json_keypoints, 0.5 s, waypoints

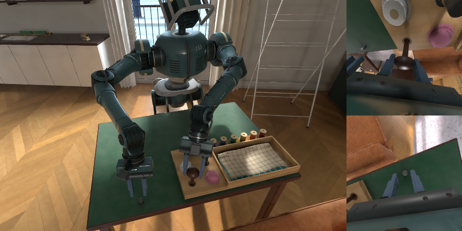R 655 -322 71, 28 -5 -96, -14 -99 1, 32. L 643 -127 93, 46 -25 -85, 47 88 -1, 45. Base. Camera 1037 -274 666, -78 16 -61, 23 97 -3
{"right": {"points": [620.9, -315.2, 185.6, 658.8, -295.9, 70.5, 651.3, -347.1, 71.1]}, "left": {"points": [588.5, -96.3, 195.7, 658.5, -97.9, 93.0, 627.8, -155.3, 93.6]}, "base": [0.0, 0.0, 0.000]}

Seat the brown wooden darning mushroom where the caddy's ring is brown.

{"right": {"points": [620.8, -315.2, 185.7, 658.7, -296.0, 70.6, 651.2, -347.2, 71.2]}, "left": {"points": [588.3, -96.4, 184.8, 657.1, -100.3, 82.1, 628.9, -153.1, 82.7]}, "base": [0.1, -0.1, 0.000]}
